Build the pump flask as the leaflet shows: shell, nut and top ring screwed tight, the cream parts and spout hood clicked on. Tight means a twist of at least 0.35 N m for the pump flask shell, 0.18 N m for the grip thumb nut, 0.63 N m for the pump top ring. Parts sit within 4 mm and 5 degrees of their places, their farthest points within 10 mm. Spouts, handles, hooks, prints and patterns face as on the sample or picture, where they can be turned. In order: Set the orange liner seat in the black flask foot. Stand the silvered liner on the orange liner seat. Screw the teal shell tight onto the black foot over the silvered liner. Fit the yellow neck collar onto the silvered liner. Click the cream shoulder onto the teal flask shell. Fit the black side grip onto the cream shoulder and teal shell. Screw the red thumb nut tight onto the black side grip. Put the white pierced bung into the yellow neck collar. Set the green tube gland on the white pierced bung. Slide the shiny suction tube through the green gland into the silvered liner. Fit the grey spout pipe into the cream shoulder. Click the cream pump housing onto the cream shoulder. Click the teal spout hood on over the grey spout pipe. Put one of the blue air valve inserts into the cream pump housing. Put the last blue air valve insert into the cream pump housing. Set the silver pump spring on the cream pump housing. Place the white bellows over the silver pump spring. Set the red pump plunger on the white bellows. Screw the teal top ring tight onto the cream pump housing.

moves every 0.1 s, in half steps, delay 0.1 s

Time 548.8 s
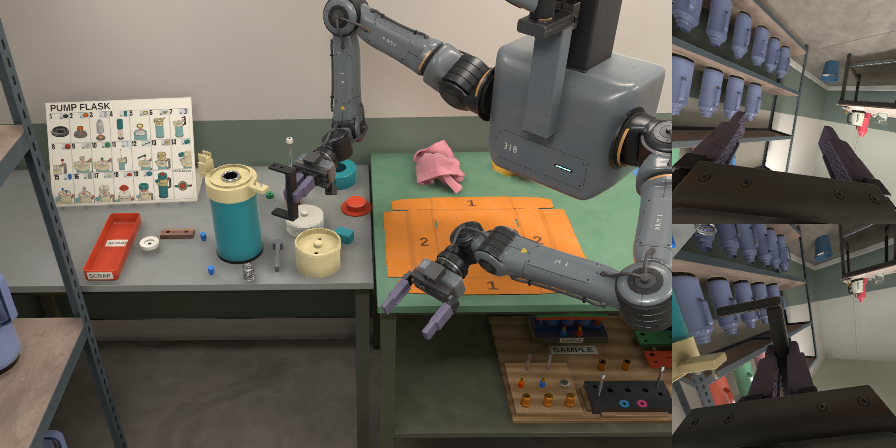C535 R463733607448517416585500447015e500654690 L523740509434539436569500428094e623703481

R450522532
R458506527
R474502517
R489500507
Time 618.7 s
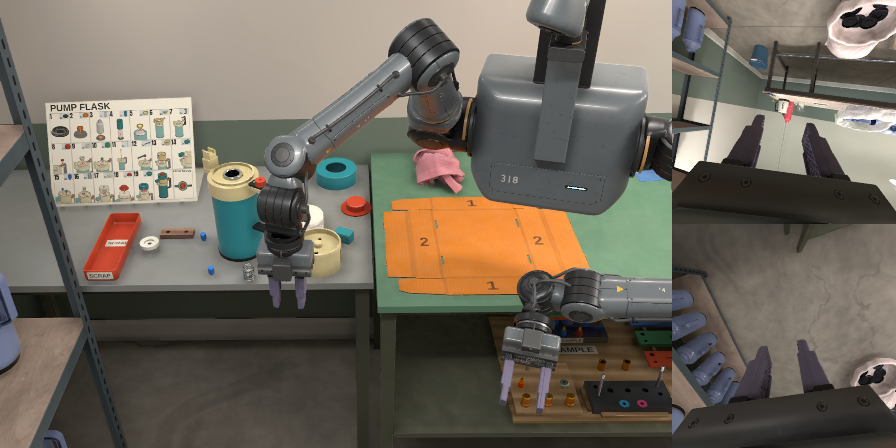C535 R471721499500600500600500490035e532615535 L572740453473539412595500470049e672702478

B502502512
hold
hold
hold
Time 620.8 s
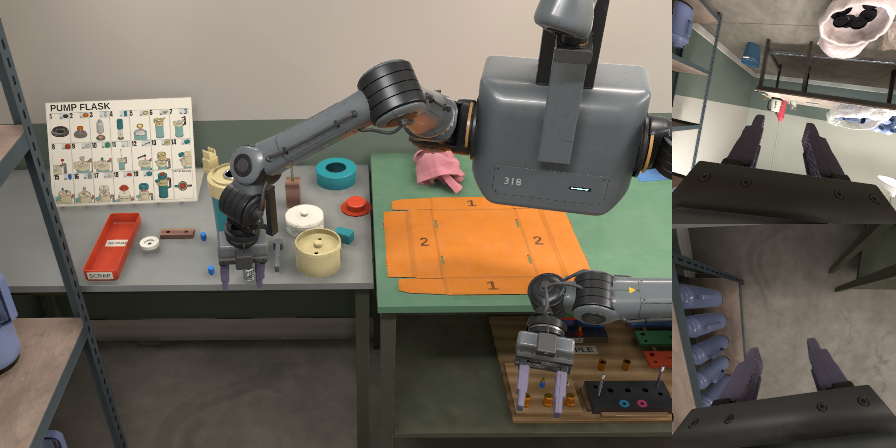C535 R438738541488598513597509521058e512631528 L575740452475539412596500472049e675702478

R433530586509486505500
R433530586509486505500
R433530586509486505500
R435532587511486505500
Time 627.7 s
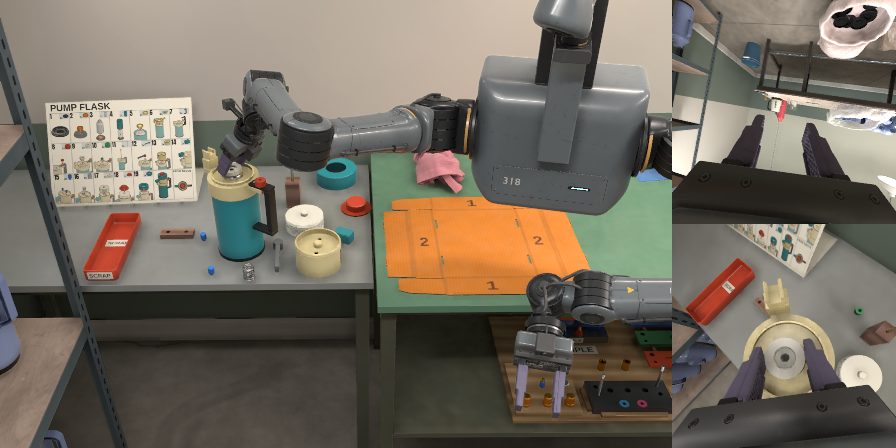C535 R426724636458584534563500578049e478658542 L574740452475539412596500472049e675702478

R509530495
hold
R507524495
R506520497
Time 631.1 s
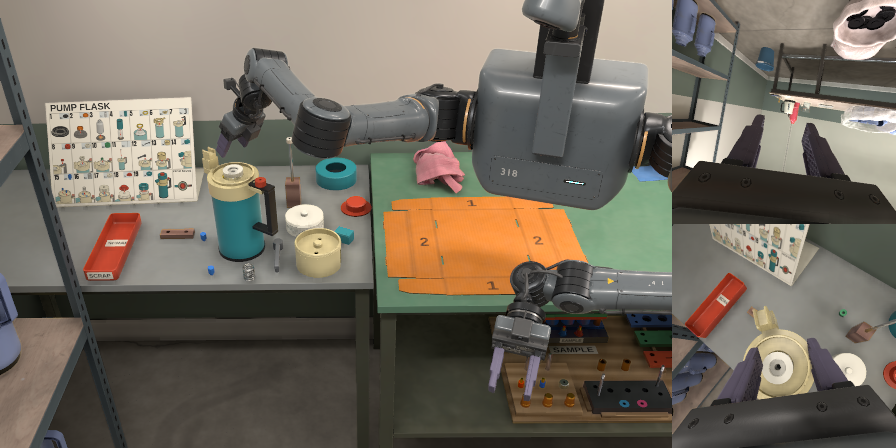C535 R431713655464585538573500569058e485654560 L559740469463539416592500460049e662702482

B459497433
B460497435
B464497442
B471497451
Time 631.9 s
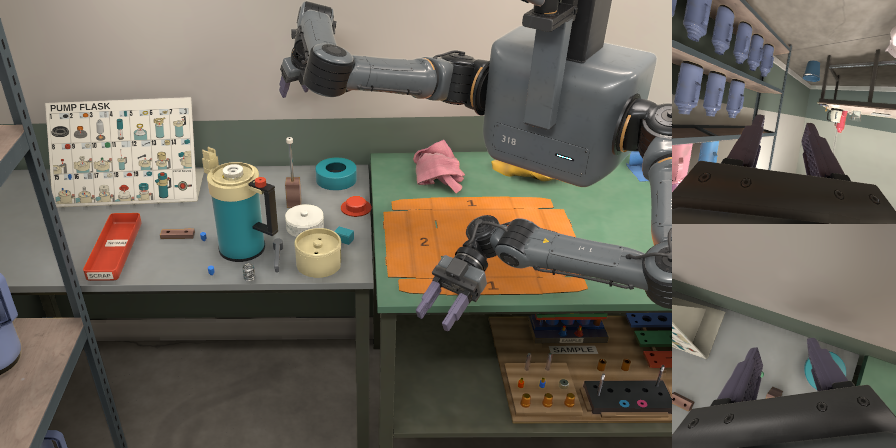C535 R463713723475585547588500547058e489654617 L537740510442539429577500437049e639702494

hold
hold
hold
hold
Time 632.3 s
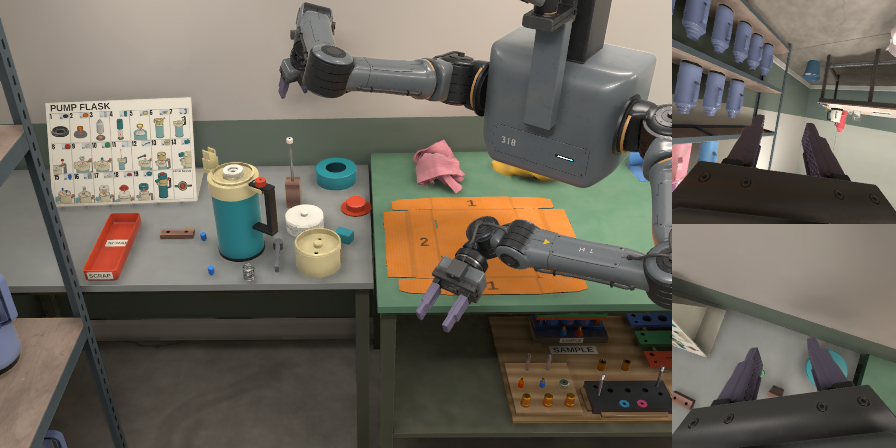C535 R462713722475585547588500547058e489654617 L537740509442539429578500437049e639702494

hold
R493510491498498498485
R484524484495494493500
R475542473491490489500
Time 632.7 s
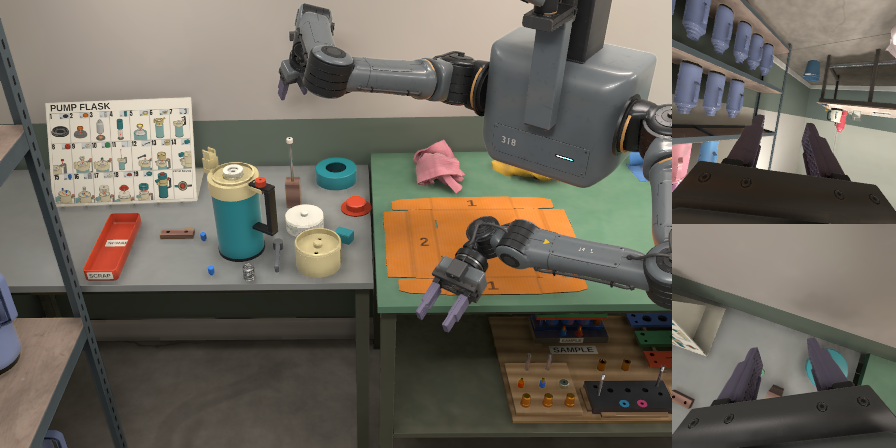C535 R460715720476586544587499549058e489655617 L537740509442539429578500437049e639702494

R468556464490486487500
R461570457488482484500
R458582452484480482500
R459588455482480482500
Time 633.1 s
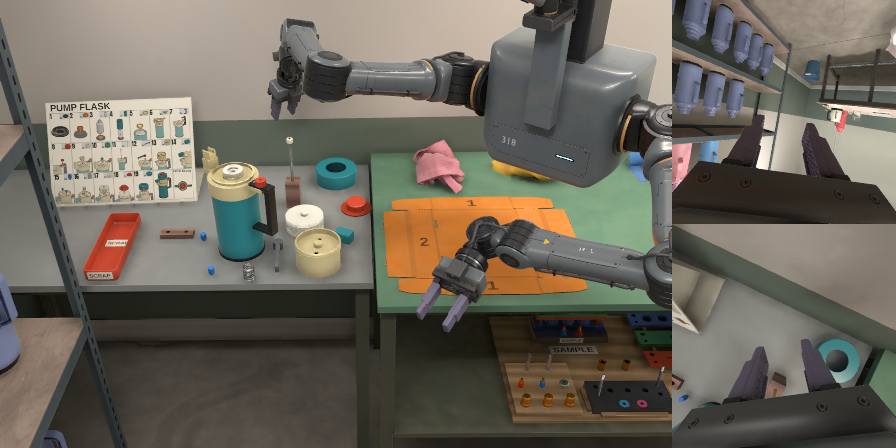C535 R452731711483593533580494560043e487658619 L537740509442539429578500437049e639702494

R461588457482480484500
R467592460482478484500
R472594464482476486500
R477596471480476485500
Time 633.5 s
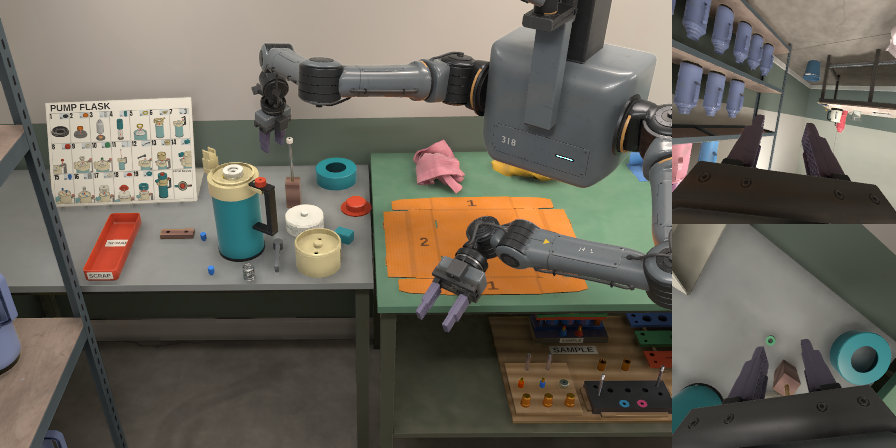C535 R445752702491598518567493574043e484665627 L536740509442539429577500437049e639702494

R481596475479478487500
R488588482483482490500
R494574487487484492500
R497554494489488495500
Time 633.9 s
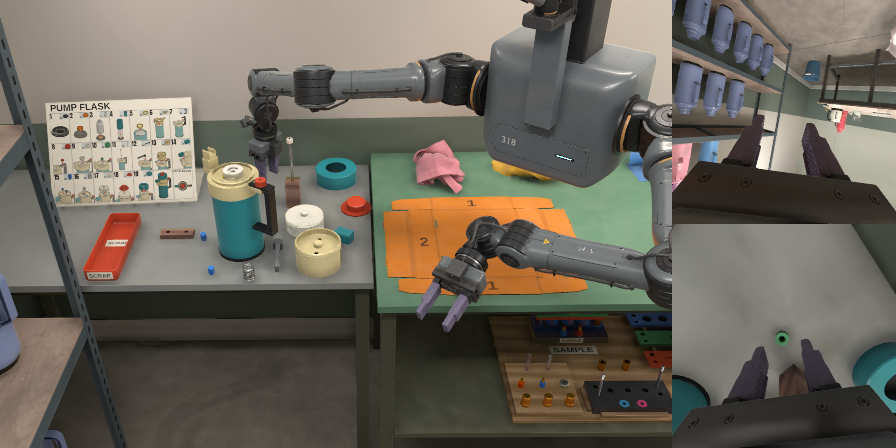C535 R442769698498600505557497582043e481671636 L536740509442539429577500437049e639702494

R500534498492492497500
R500516500
hold
hold
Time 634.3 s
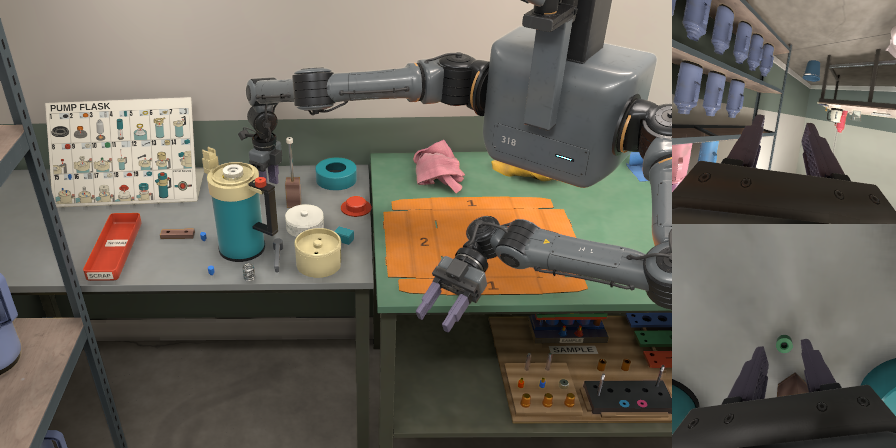C535 R442776697500600500552500585043e480676643 L537740509442539429578500437049e639702494

hold
R502514500
R504528500
R504532500
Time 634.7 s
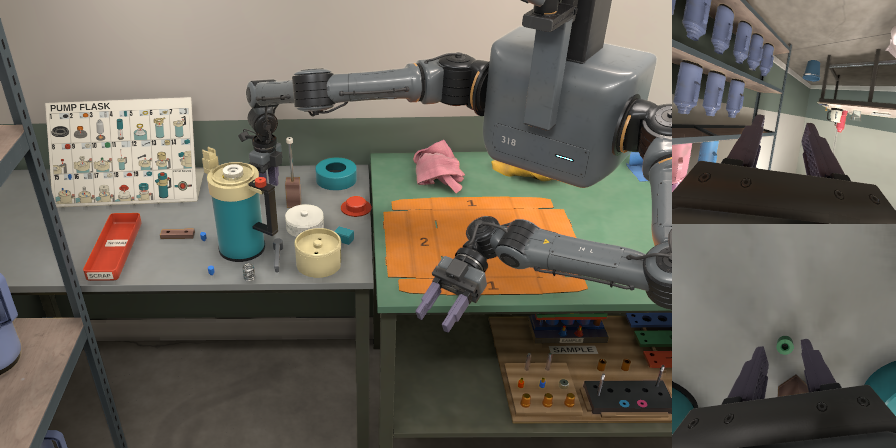C535 R442779697500600500552500585043e480677643 L536740509442539429578500437049e639702494

R500528500
R500516500
hold
hold
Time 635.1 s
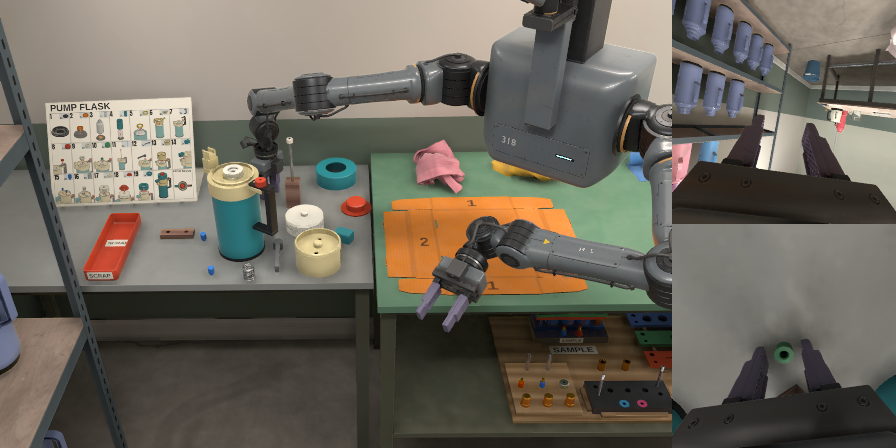C535 R442783697500600500552500585043e480680644 L536740509442539429578500437049e639702494

hold
R500500500500500500475
hold
hold
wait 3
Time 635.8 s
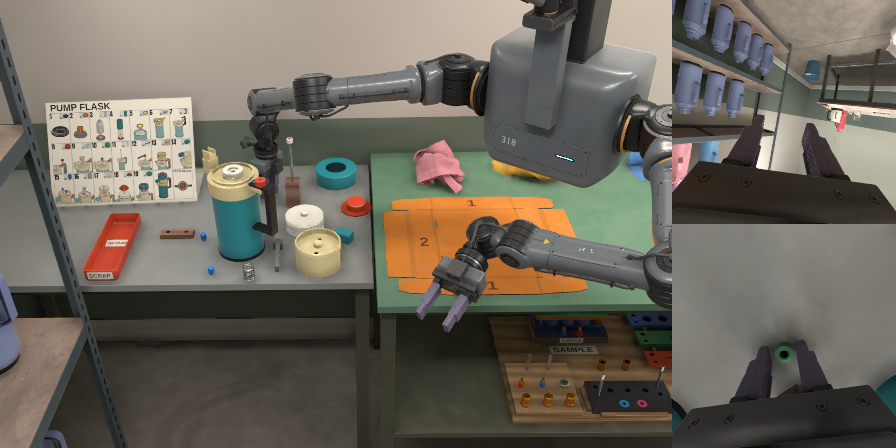C535 R442783697500600500552500585022e480680644 L536740509442539429578500437049e639702494

hold
hold
R500490500500500500496
R498476498
R496460487
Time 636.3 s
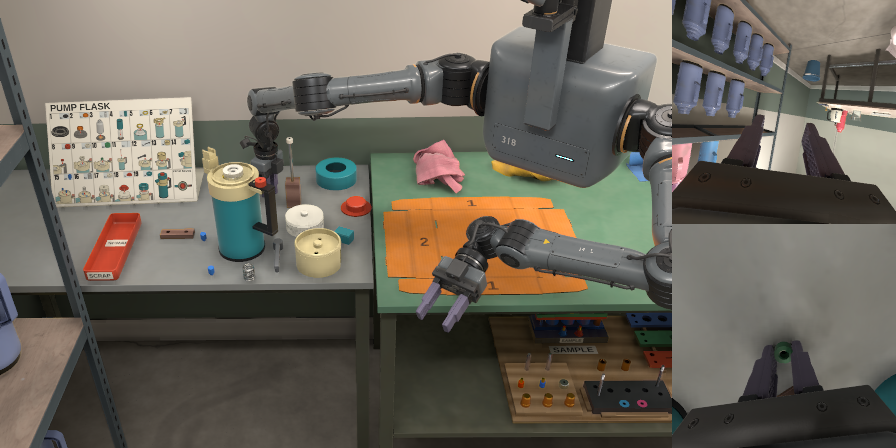C535 R442781697500600500552500585022e480678643 L537740509442539429578500437049e639702494

R493442475500498500500
R491426459498496500500
R488414448500496498500e511428457
R487406444500496498500
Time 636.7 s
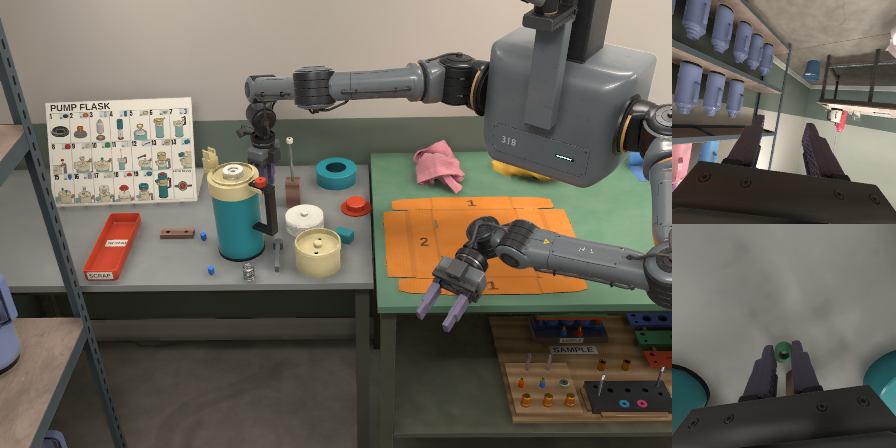C535 R440767690499600500551500586022e482667635 L536740509442539429578500437049e639703494

R487404442500496500500e522424456
R487406442500496500500e525422465
R485408440500494500500e528426469
R485410440e533424478
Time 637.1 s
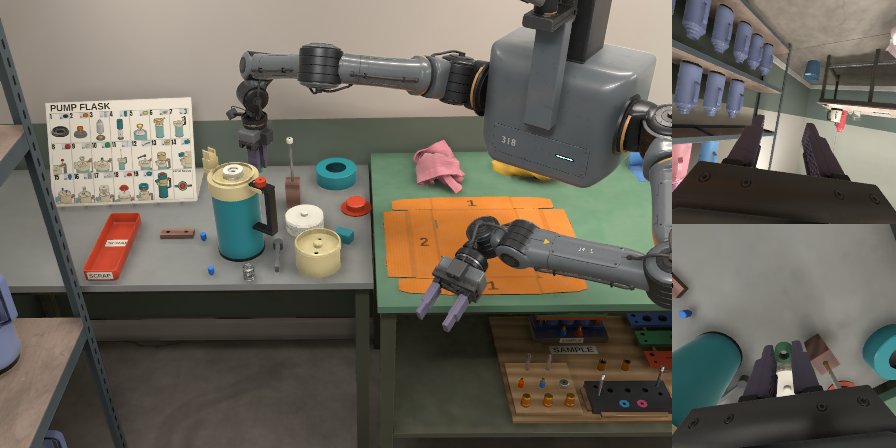C535 R437746677499600500548500588022e487650626 L537740509442539429578500437049e639702494

R484412436500496498500e535430480
R484414432500494498500
R483418425500494500500e536440486
R480432417498496500500e535444490
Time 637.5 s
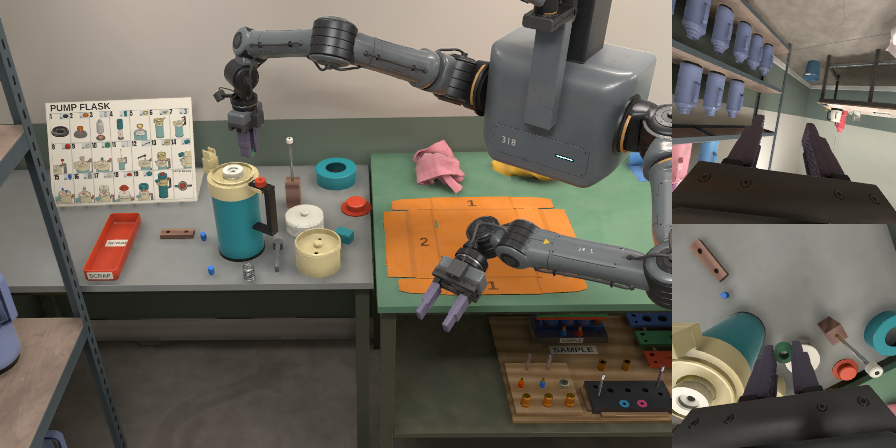C535 R434726662500600500544500590022e495635621 L536740509442539429578500437049e639702494

R479450411498496500500e528466485
R479472409500496500500
R480494415500496500500
R486512436500496500500
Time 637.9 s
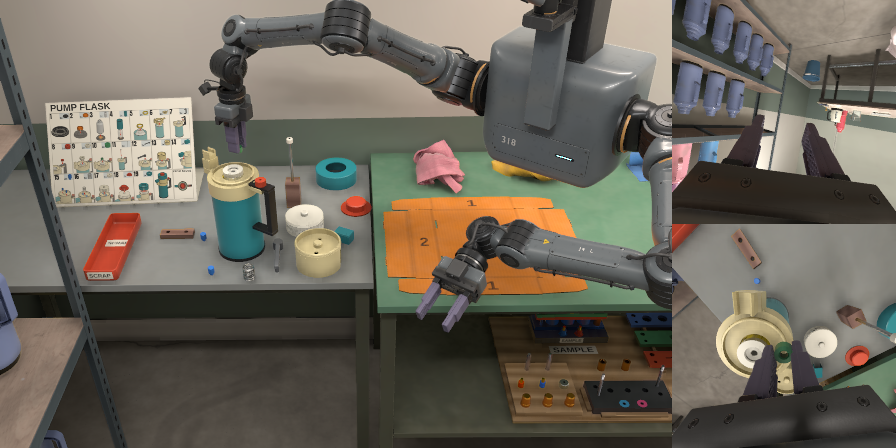C535 R429716642500600500541500591022e500631617 L536740509442539429578500437049e639702494

R491520463
R496516483
R499508494
hold
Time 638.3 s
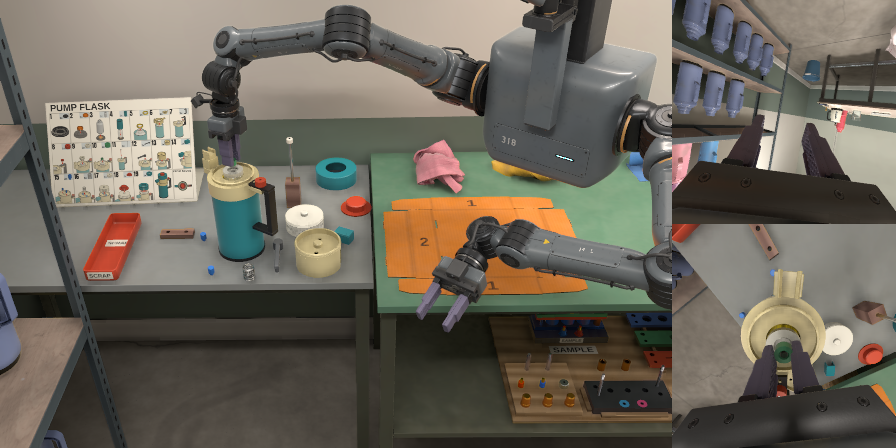C535 R428720635500600500540500592022e499633615 L536740509442539429578500437049e639702494

hold
hold
R502510502
R502520500
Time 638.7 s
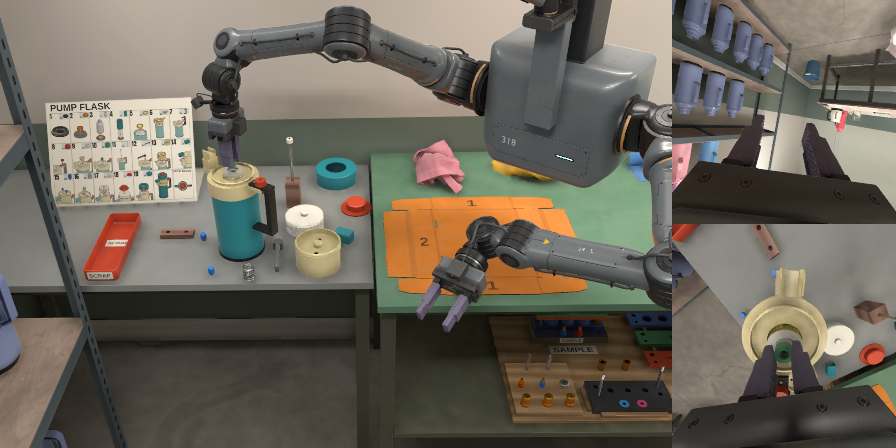C535 R428721635500600500540500592022e499633615 L536740509442539429578500437049e639702494

R504524499
R504522499
R504522499
R508524499
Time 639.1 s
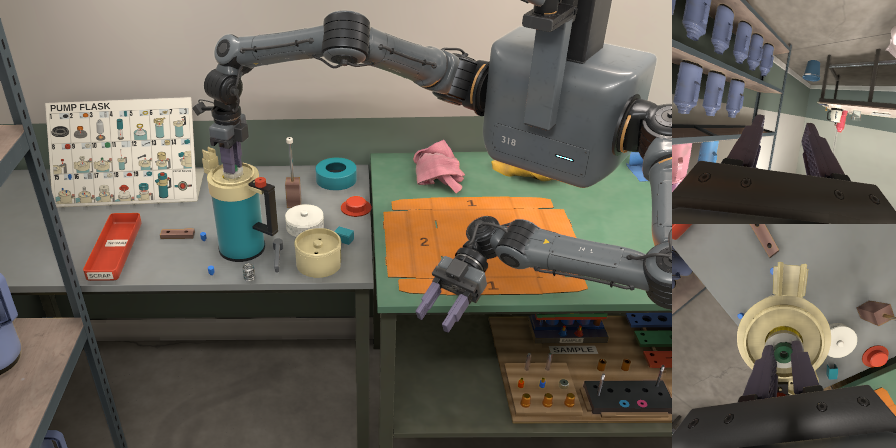C535 R428724634499600500540500592022e499635613 L536740509442539429578500437049e639702494

R510528499
hold
R508524499
R506520501
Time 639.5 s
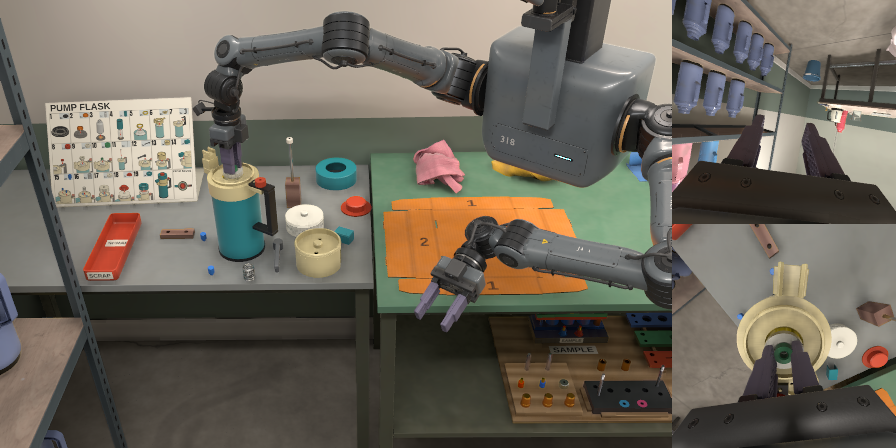C535 R428724635499600501540500592022e499635613 L536740509442539429578500437049e639702494

R504510500
R502502500
R500500500
hold
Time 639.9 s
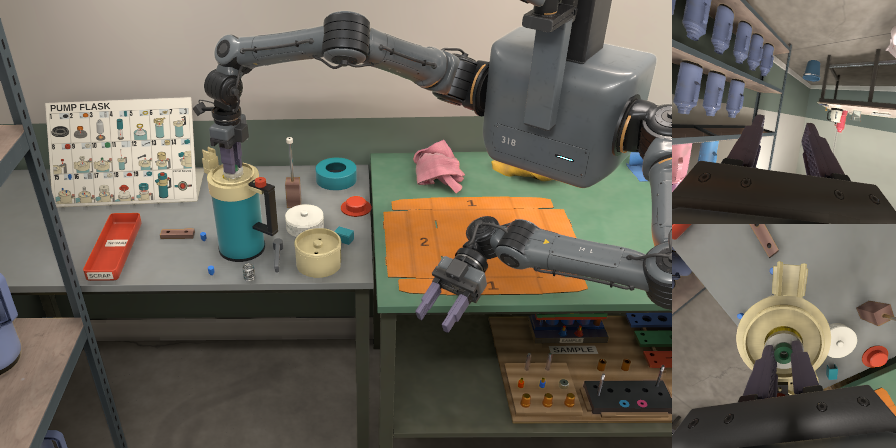C535 R428724635499600500540500592022e499635614 L537740509442539429578500437049e639702494

hold
hold
R500500500500500500516
hold
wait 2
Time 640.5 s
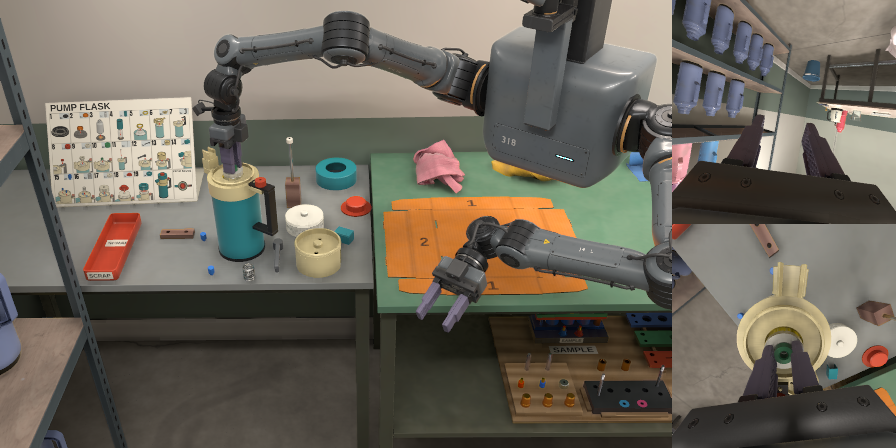C535 R428724635500600500540500592022e499635614 L536740509442539429578500437049e639702494

hold
hold
R500498500
R500486500
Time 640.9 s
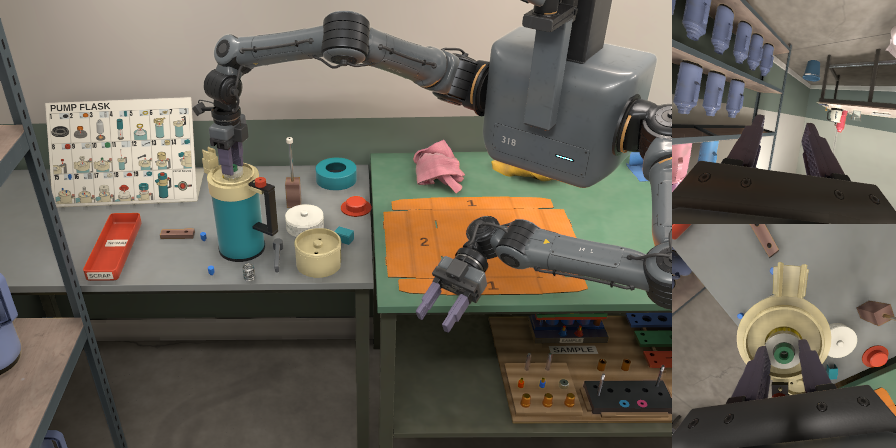C535 R428724635500600500540500592038e499635614 L536740509442539429578500437049e639702494

R501472504
R510466517500494500500
R524466537500488500500
R539480561500484500500
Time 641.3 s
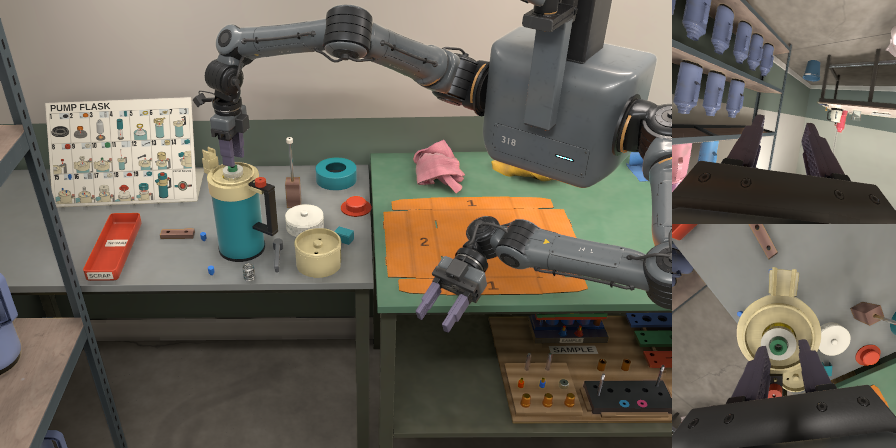C535 R430717639499600500536500593038e501631615 L536740509442539429578500437049e639702494

R549496579500482500500
R554506585500484498500e503490506
R554514585500484498500e502486516
R554520587500482500500e494498515
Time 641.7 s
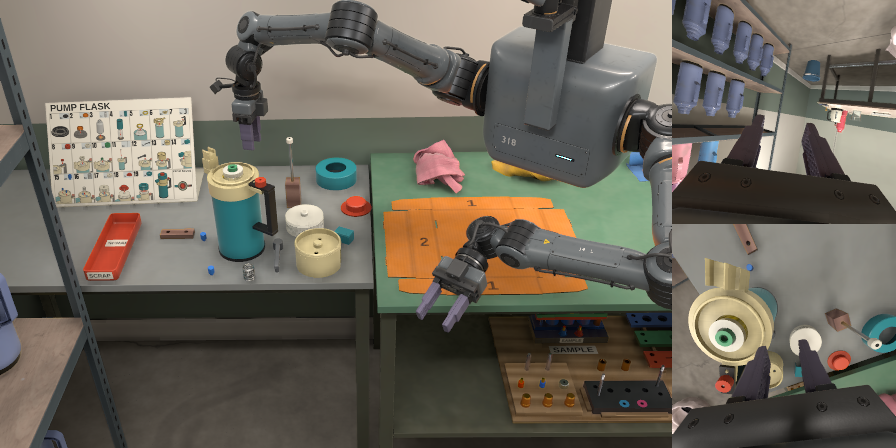C535 R442718657500600500523500597038e502629616 L536740509442539429577500437049e639702494

R554524585500482500500e484510514
R552524583500482498500
R550524581500484498500
R544522570502486500500
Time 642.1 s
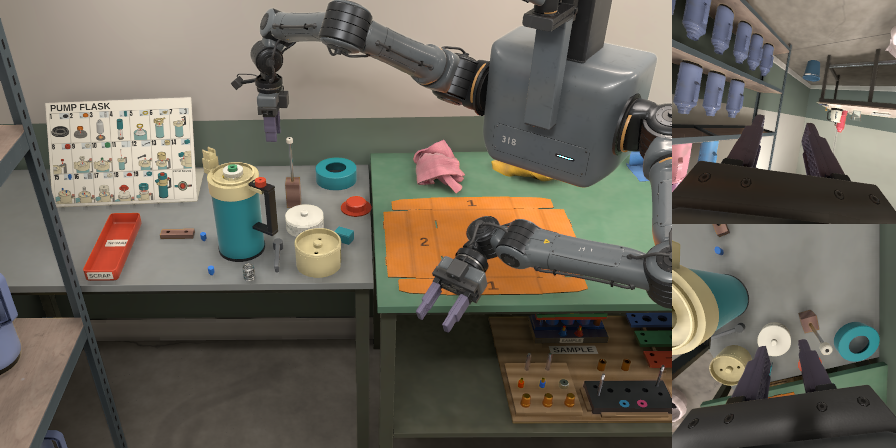C535 R454723676500600499510501599038e498632620 L536740509442539429577500437049e639702494

R535518557502488500500
R525514539500492500500
R515510526500494500500
R508504515
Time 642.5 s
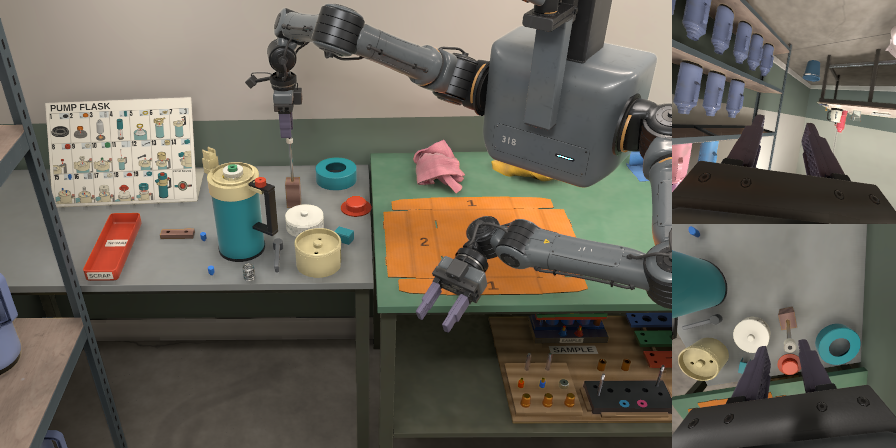C535 R460726686500600500503500600038e494634624 L536740509442539429578500437049e639702494

hold
hold
hold
hold
R500514500
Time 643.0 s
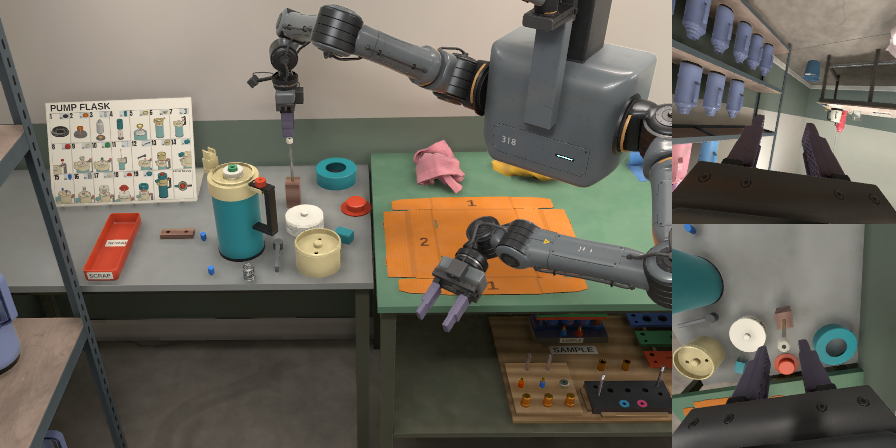C535 R460726686500600500502500600038e494634624 L536740509442539429578500437049e639702494

R500528498
R502532500
R502528500
R500518500
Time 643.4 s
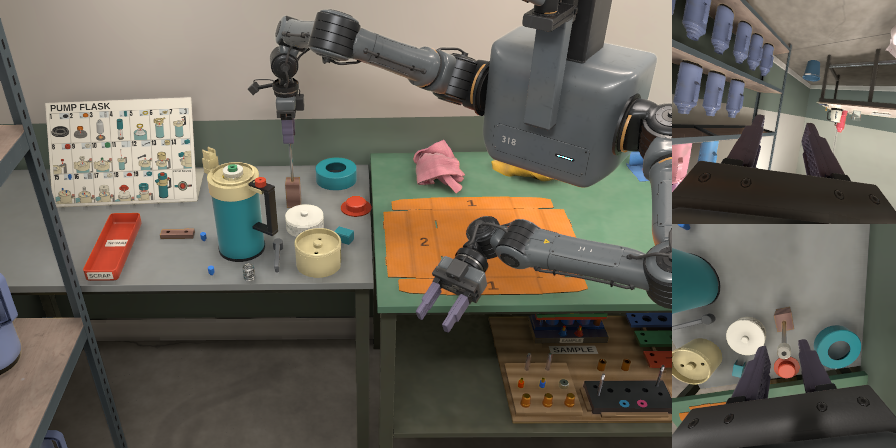C535 R460733686500600500503500600038e492638624 L536740509442539429578500437049e639702494

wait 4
R500500500500500500472
hold
hold
hold
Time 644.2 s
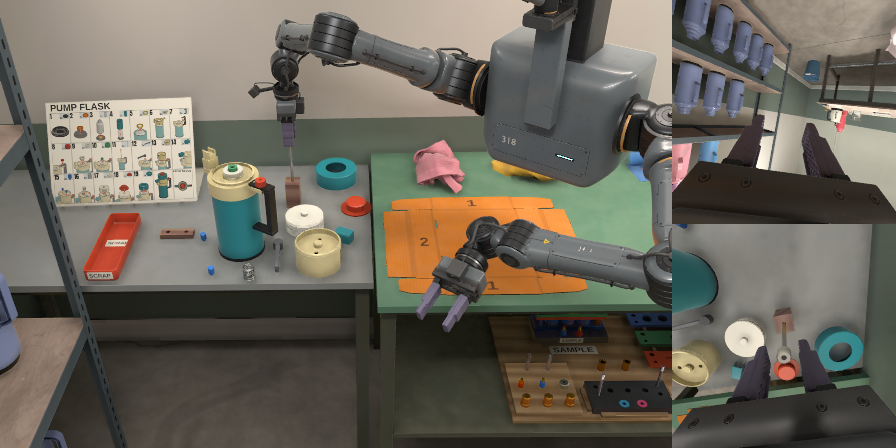C535 R460733686500600500503500600038e492638624 L536740509442539429578500437049e639702494

hold
hold
hold
hold
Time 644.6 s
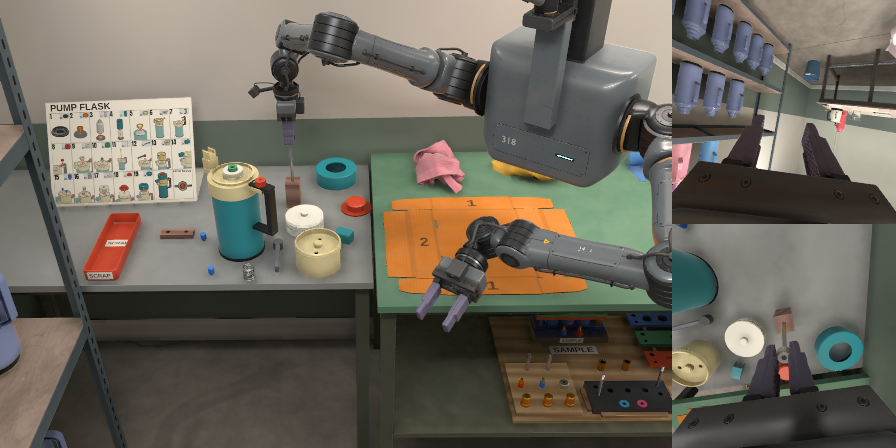C535 R460733686500600500503500600016e492638624 L536740509442539429578500437049e639702494

R500496500
R500484500500500500504
R500468500
R500450500
R500438500e528452505
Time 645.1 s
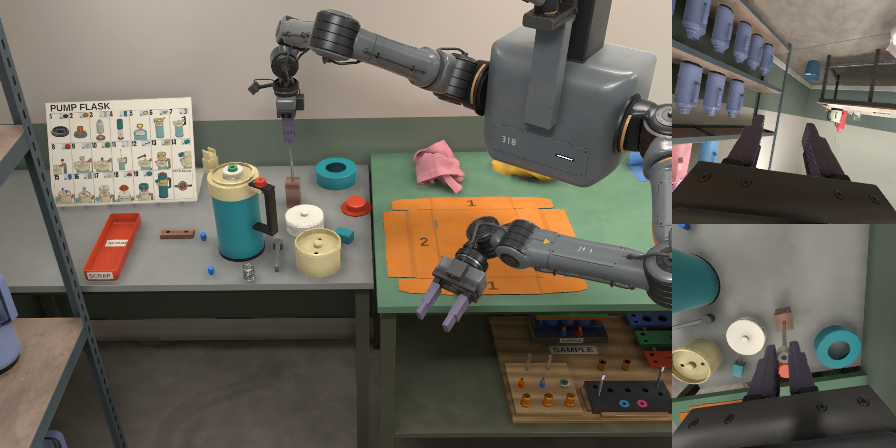C535 R460728686500600500502500600016e494635624 L536740509442539429578500437049e639702494

R500432500e537440511
R498430498e533450506
R490428485e531460498
R480426469500496498500e535460496
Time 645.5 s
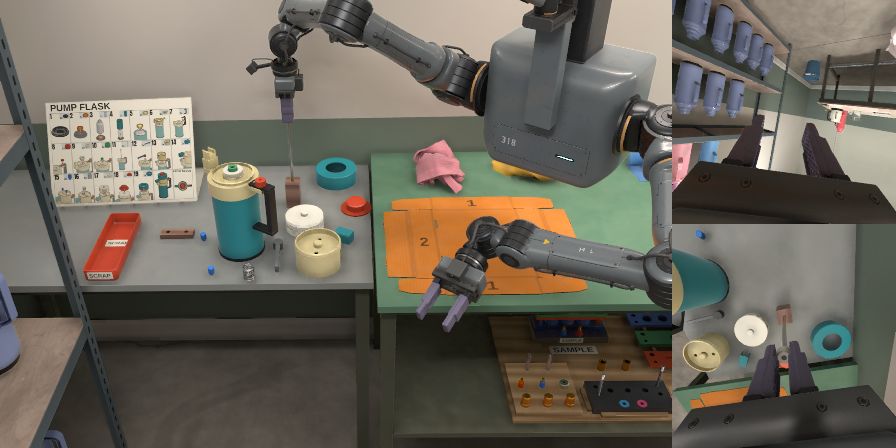C535 R460713686500600500503500600016e502623625 L537740509442539429578500437049e639702494

R469422454500494498500e548448504
R465418445500496500500e549446508
R461416441500496502500e541458509
R460418437500494500500e541458523
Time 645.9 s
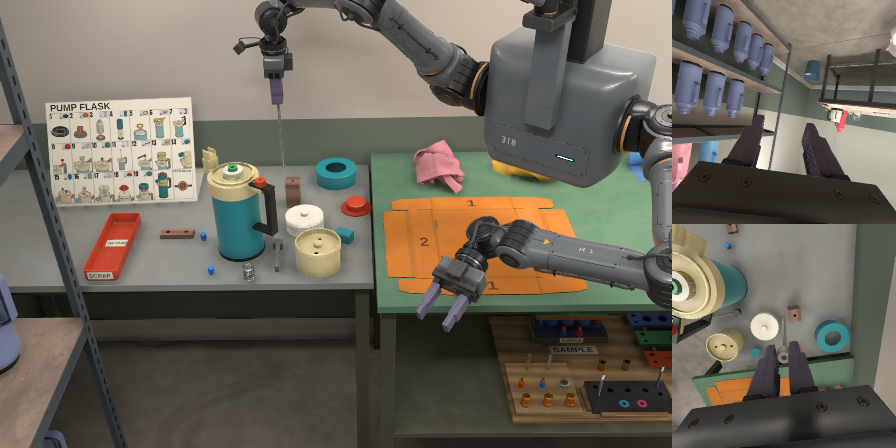C535 R453695675500600500499500600016e512613626 L537740509442539429578500437049e639702494

R460420437500494500500e539458539
R458420436498494500500e527468544
R456426432498494500500e512480548
R455434428500494500500e502490553
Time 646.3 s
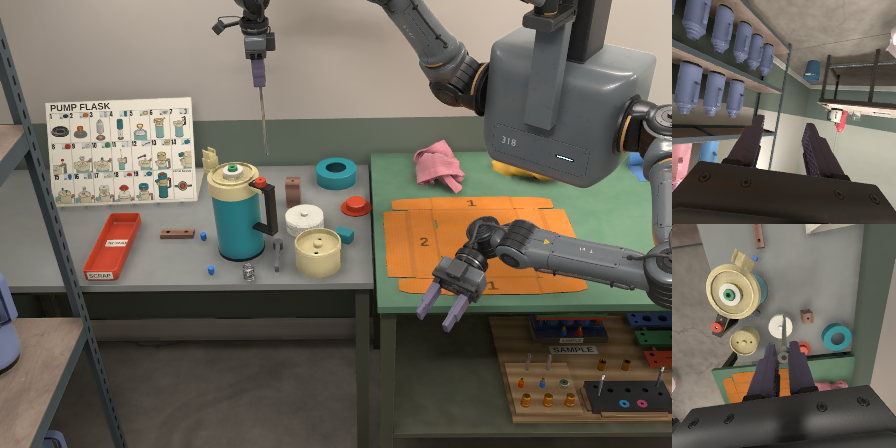C535 R444677661501600500495500600016e518606636 L537740509442539429578500437049e639702494

R449448421500494500500
R448462419
R453484426498496502500
R460506437498496502500
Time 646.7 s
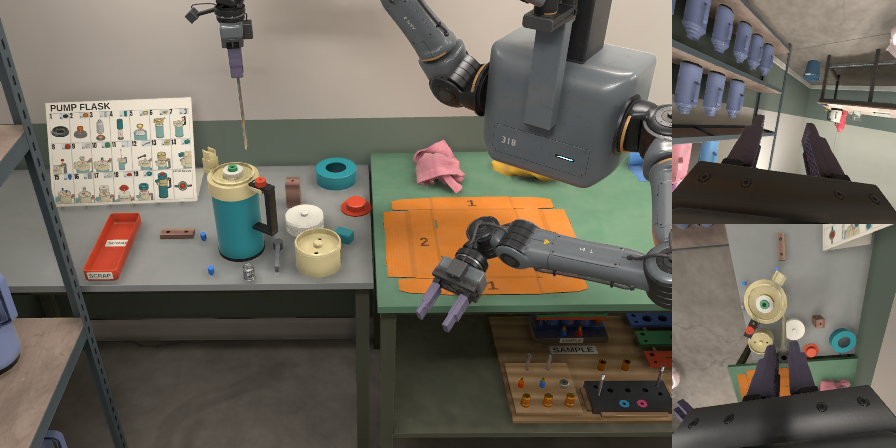C535 R433666643500600501491500600016e513608645 L536740509442539429578500437049e639702494

R473518456498496500500
R485520478
R493514491
hold
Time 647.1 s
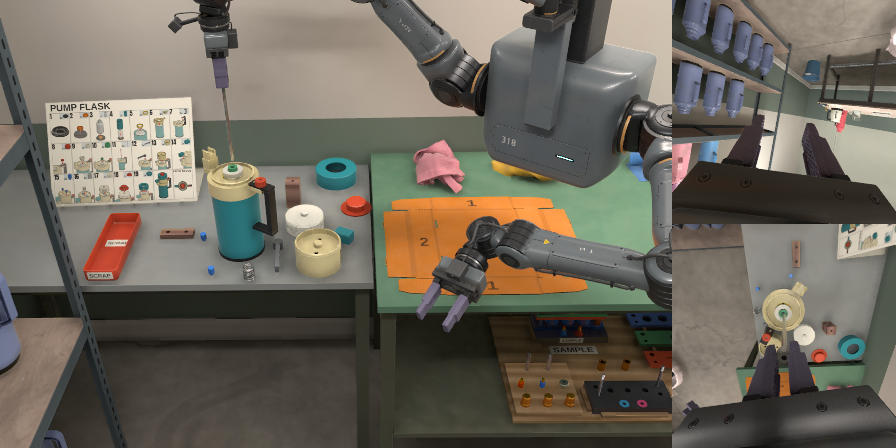C535 R427670635501600500489501599016e509612644 L536740509442539429578500437049e639702494

hold
hold
R500506500
R502512500502500502500
R502512498
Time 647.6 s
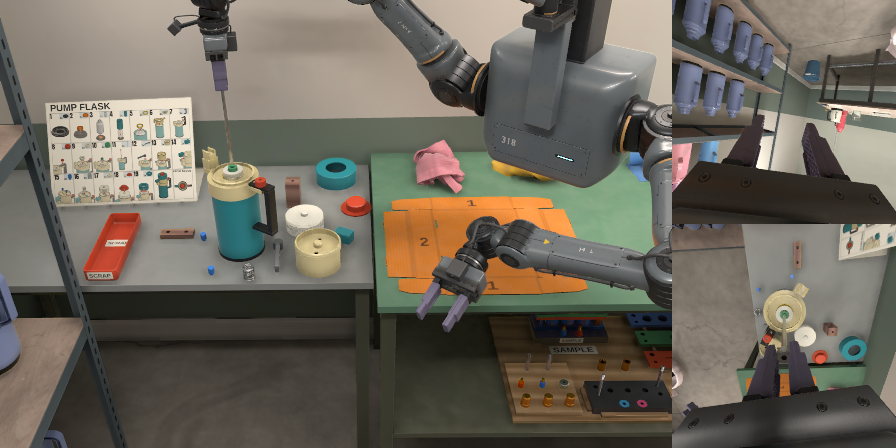C535 R427671635500600500489500599016e509611642 L536740509442539429578500437049e639702494

R502510498
R500510502
R500508500
R500504500
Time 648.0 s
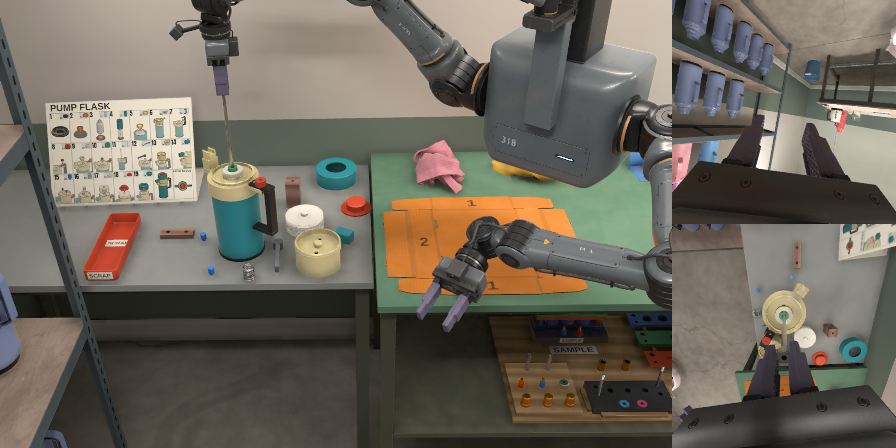C535 R428673635499600500489500599016e510611640 L536740509442539429578500437049e639702494

hold
hold
hold
R502512500
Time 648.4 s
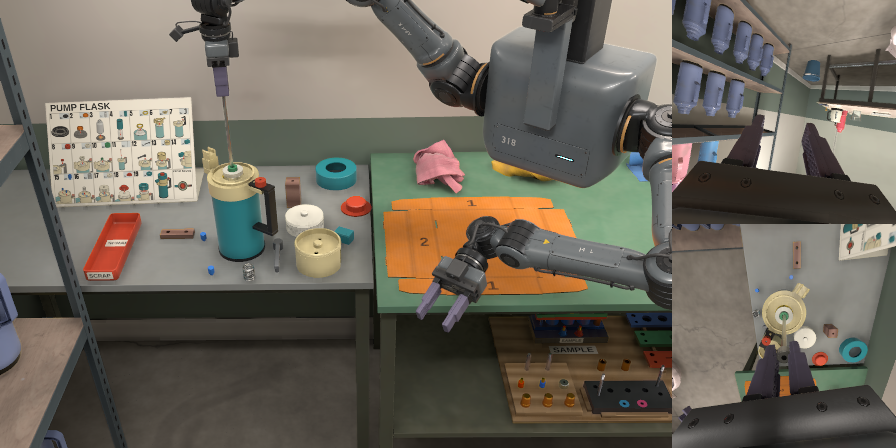C535 R428673635499600500489500599016e509611640 L536740509442539429578500437049e639702494

R502524500e494508481
R504536500e491512473
R504550500e494512467
R504562500e493516461
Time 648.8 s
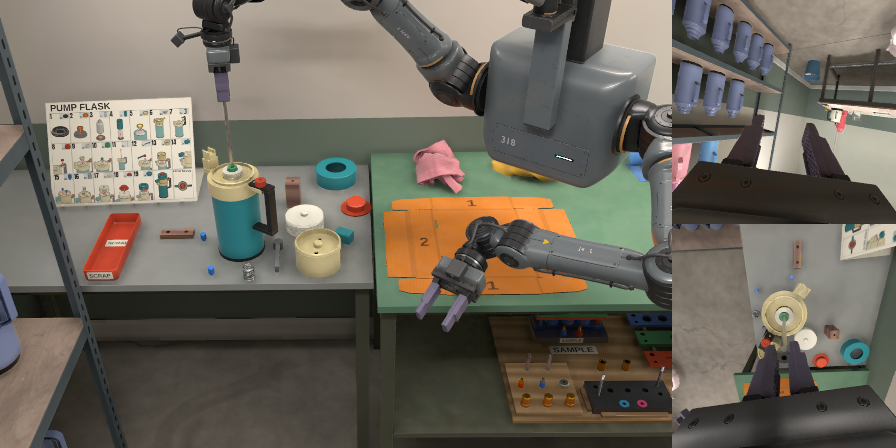C535 R428679635499600500488500599016e509613635 L536740509442539429578500437049e639702494

R502568500e489520458
R502572500
R504572500
R504574500
